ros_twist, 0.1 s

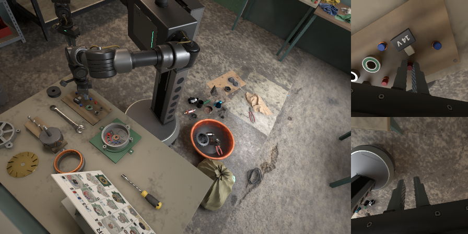R 418 -323 122, 0 0 -100, 60 -80 0, 18. L 486 0 31, 0 -1 -100, -37 -93 0, 11. Base. Camera 646 783 973, -45 -37 -81, -80 58 18

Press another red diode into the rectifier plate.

right_twist: {linear: {x: 0.000, y: 0.000, z: 0.000}, angular: {x: 0.00, y: 0.00, z: 0.00}}
right_gripper: {position: 0.018}
left_twist: {linear: {x: 0.000, y: 0.000, z: 0.080}, angular: {x: 0.00, y: 0.00, z: 0.00}}
left_gripper: {position: 0.000}
cmd_vel: {linear: {x: 0.000, y: 0.000}, angular: {z: 0.00}}
